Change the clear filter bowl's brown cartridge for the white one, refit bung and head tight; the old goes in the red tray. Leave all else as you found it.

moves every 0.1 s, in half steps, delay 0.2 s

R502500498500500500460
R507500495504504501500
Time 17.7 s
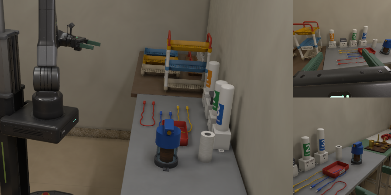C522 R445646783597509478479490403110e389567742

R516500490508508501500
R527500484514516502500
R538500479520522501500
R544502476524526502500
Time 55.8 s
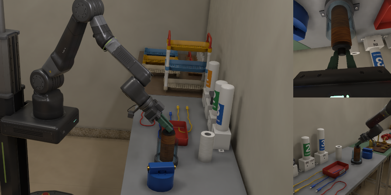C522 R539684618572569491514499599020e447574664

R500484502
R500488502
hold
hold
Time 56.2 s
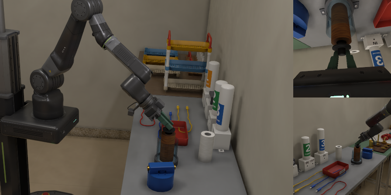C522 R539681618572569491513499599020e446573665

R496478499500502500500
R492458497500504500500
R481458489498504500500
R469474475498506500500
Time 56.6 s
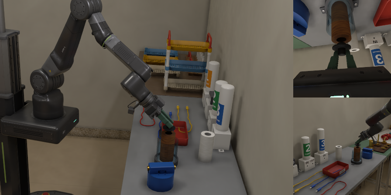C522 R539678618572569490514499599020e445572666

R455506461500508500500
R447538451500508500500
R445564449500508500500
R447576451500510500500
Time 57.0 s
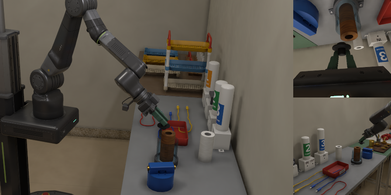C522 R531676611571569486519500598020e440569666

R450584458500510500500
R455590463500510500500
R464592470500510500500
R471590477500510500500
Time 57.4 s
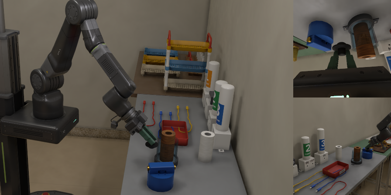C522 R520694601570568481526500596020e442575654

R482576487500508500500
R491556495
R496538501
R497526504
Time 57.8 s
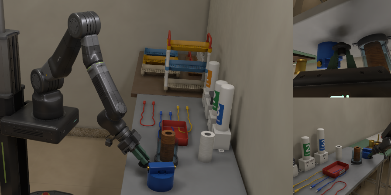C522 R515712596569569477533499594020e446585641

R500514502
R500506502500500500526
hold
hold
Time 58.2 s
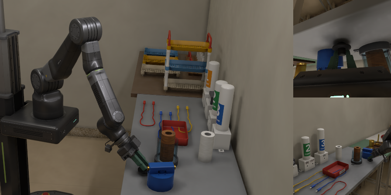C522 R515717596569569477533500595020e448590636

hold
hold
hold
hold
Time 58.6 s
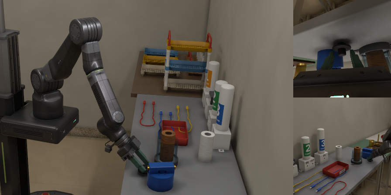C522 R515718596569569477533500595046e449590636

hold
R491482505
R487464508500500500540
R488452514500498500540
R494444523500494500540
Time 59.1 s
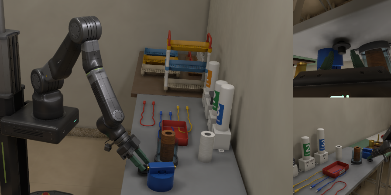C522 R514715596569569477533499595046e448589637

R508432540500490500540
R520422554500488500540
R529420559498486502523
R533424560500486502500
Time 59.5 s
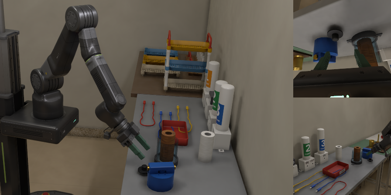C522 R514702603570569481527499596078e443580646

R537432560500488500500
R538442554500488500500
R534462540500490500500
R529482525
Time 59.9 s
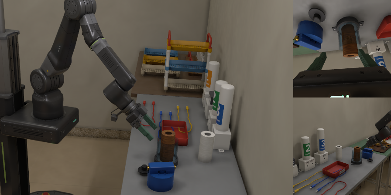C522 R522686615571569487517500598090e440571661

R516494513500498498500
hold
hold
hold
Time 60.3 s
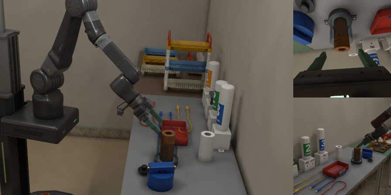C522 R528683620572569490514500599090e440570666

R512512498500500500494
R527526496
R539538494
R543540494
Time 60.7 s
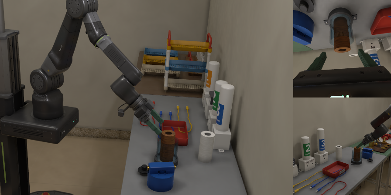C522 R529685619572569490514500599090e441570665

R535534497
R520520499
R508508501
hold
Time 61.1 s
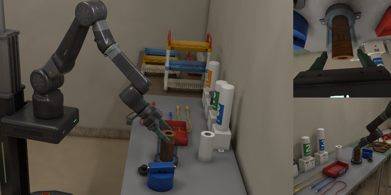C522 R538693618572569490514500599084e451577661

hold
R498498500500500500460
R498498500500500500460
R498498502500500500460
R498498502500500500460
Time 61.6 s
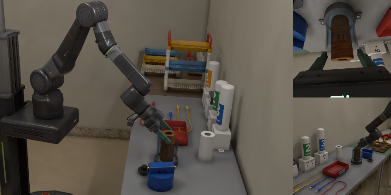C522 R539694618572569490514500599084e452578660

R498498502500500500460
R498498502500500500490
R500498502500500500490
R500498502500500500490
hold
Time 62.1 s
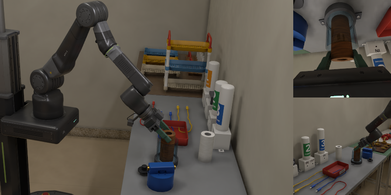C522 R538694618572569490514500599057e452578660

R498498502
hold
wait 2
R498480502
R498458502
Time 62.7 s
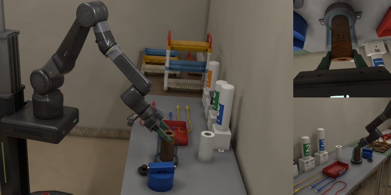C522 R539694618572569490514499599057e452578660

R498432502
R500416502
R500410502
R500418502
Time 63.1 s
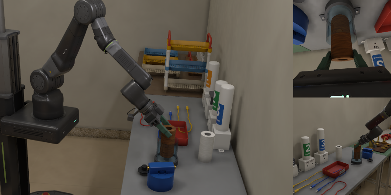C522 R538686618571569491514499599057e448574664

R499434506498498500500
R504452517498496500500
R510468542500492498500
R518480565500488498500
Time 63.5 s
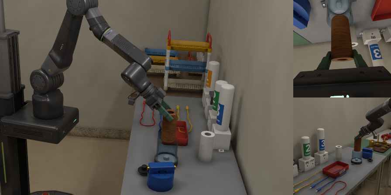C522 R539668618571569491513500599057e440568670

R524494584500486500500
R526506595500484500500
R526516597500484500500
R526522595500484500500
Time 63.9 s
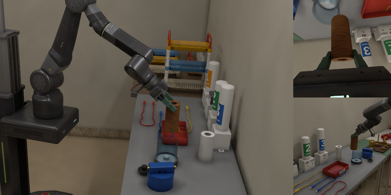C522 R543664631572569496505500600057e439567675

R526528593500484500500
R525534591500484500500
R520542580500484500500
R516544565502486498500
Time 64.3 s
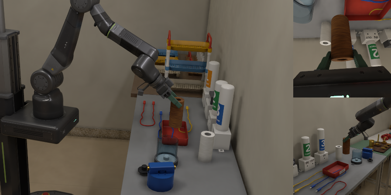C522 R549669652572569505493500600057e443568681

R508540540502490498500
R502530516500494500500
R497516504
hold
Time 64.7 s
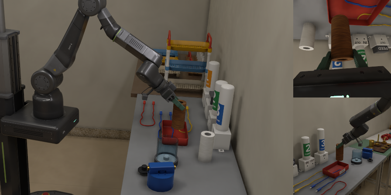C522 R553679666571569512483500599057e450571683

R498498500
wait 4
R498498500
hold
hold
R500512498
R502528498
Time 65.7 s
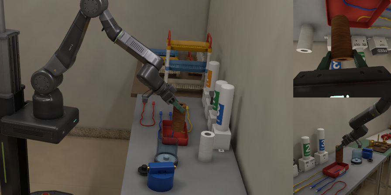C522 R553681666571569513482500598057e451572683

R502542498
R502546498
R500540500
R498530500
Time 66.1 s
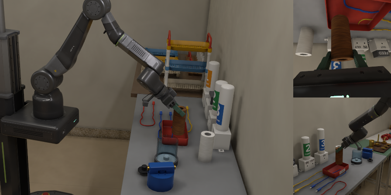C522 R554687666571569513482500598057e455575681

R496522499
R496518499
R498512502
R498506502500500500525
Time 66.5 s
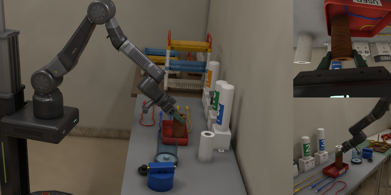C522 R554695666571569513482500598057e460578679

hold
hold
hold
hold
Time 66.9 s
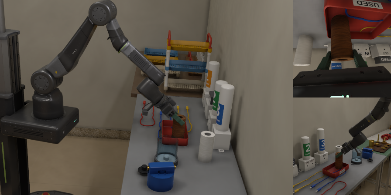C522 R554697666571569513482500598061e461579678

hold
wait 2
R498478500
R500458498500502500508
R501450492
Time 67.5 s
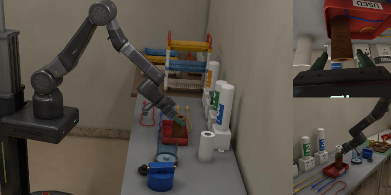C522 R554697666571569513482500598082e461579678

R505454479500504498500
R514464449500508498500
R524474421500512498500
R531486404500512498500
